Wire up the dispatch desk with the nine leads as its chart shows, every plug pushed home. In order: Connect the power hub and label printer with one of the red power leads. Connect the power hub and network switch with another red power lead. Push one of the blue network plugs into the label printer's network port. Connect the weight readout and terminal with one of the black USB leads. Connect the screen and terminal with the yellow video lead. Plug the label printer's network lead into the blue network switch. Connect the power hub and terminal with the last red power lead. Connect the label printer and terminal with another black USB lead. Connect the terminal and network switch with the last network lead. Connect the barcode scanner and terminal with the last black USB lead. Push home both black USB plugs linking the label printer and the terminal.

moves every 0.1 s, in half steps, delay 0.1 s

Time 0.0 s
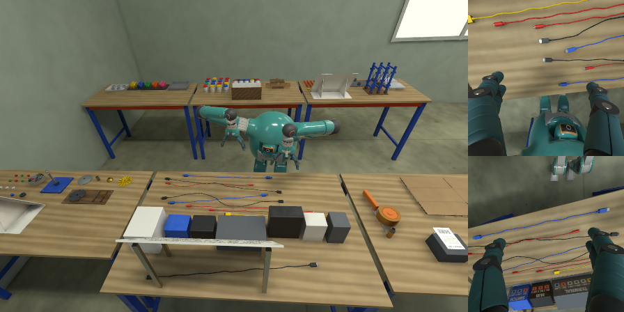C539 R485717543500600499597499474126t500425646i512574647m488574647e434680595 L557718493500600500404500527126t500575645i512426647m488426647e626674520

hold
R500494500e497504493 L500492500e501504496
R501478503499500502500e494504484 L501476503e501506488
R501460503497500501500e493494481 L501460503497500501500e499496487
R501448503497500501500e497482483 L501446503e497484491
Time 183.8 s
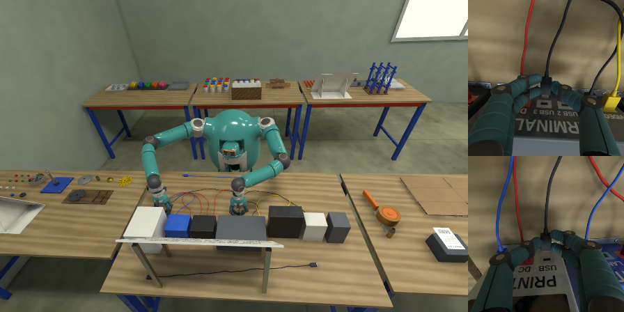C539 R380766455502600494600498491012t500485644i512515646m488514646e358695530 L487767447498600499600502493012t500514644i512486646m488486646e552707488

R498502489499492497500 L499504490499502504500
R497504486501492496500 L500504486498500506500
R498504484501492496500 L502504487499500504500
R499502487499494497500 L501502488
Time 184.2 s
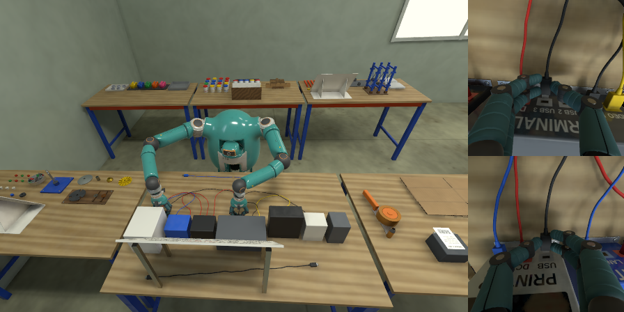C539 R380767453505600494600495497012t500485644i512515646m488514646e360697528 L487768445495600498600505492012t500514644i512486646m488486646e552707488

R499500490 L498500492
R497500493 L497500493
R499500494 L499500494
R501500496 L501500496
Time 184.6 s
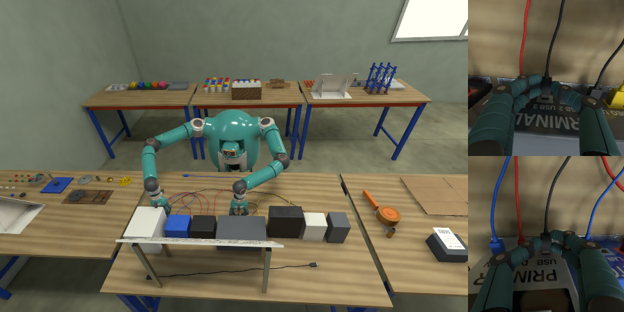C539 R380767451505600494600495498012t500485644i512515646m488514646e361697527 L487768443495600498600505492012t500514644i512486646m488486646e551707488

R502500494 L502498494
R500500493 L500500493
R500500493 L500500493
L500502493
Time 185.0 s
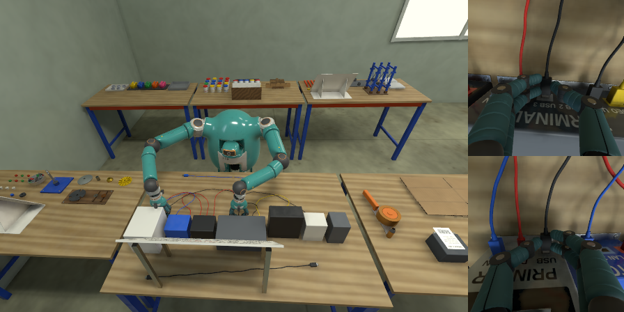C539 R380767450505600494600495498012t500486644i512515646m488514646e361698526 L487768443495600499600505492012t500514644i512486646m488486646e551707488

R499500494t500526486i500478490m500476488 L500502493499500502500
hold
L501500496500500500500
hold
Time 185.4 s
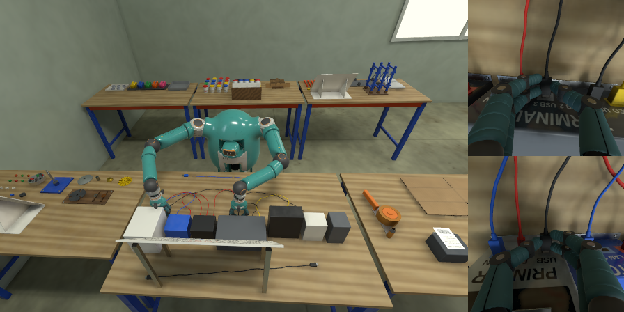C539 R380767450505600494600495498012t500485644i512515646m488514646e362698526 L487768443494600498599506492012t500515644i512486646m488486646e551707488

hold
hold
hold
hold
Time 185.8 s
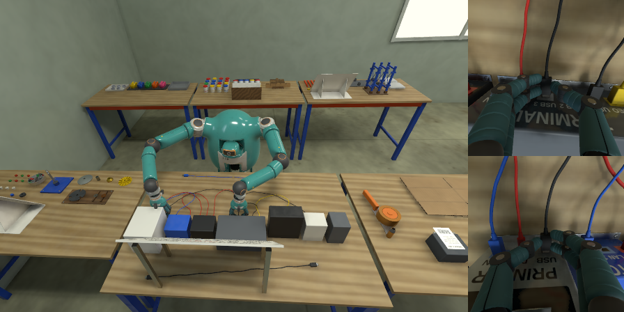C539 R380767450505600494600495498012t500485644i512515646m488514646e361698526 L487768443494600499599506492011t500514644i512486646m488486646e550707488

R500500493496500499500 L501500491
R499502490493500500500 L501500488500502500500
R501502488493500500500 L500502486
R500502486493500500500 L499502483
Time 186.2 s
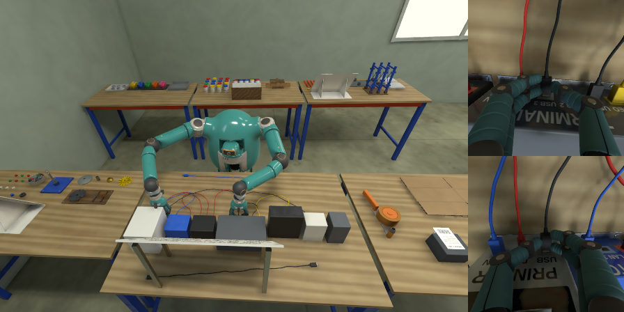C539 R380767450505599491600495498012t500485644i512515646m488514646e361698527 L487768442494600499599506490011t500515644i512486646m488486646e549707488

R499502483493500500500 L501502481
R499502483493500500500 L501502481497502501500
R501502481491500499500 L501502481
R499502480491500499500 L501502481
